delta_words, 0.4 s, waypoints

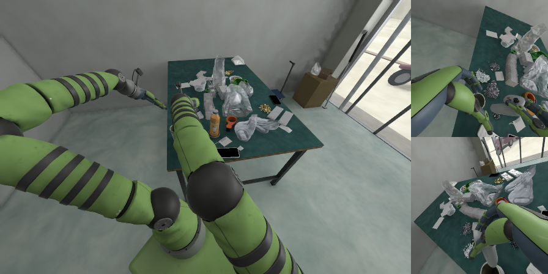R -119 450 655, -50 57 64, 86 24 46, 43, tips 15 13 147, 23 71 144, 6 72 144. L -226 440 618, 73 68 0, 42 -44 -79, 77, tips 15 5 144, 23 -87 144, 6 -87 144. Camera 742, 0 74 67, 100 0 0

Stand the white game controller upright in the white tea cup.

R left 69 down 32 near 10 tipaway 7 ccw 2 tipright 13 close 15t503525500i498480494m500489496 L left 73 down 22 near 3 tipnear 9 cw 1 tipright 10 open 1t500500500i500500500m500500500
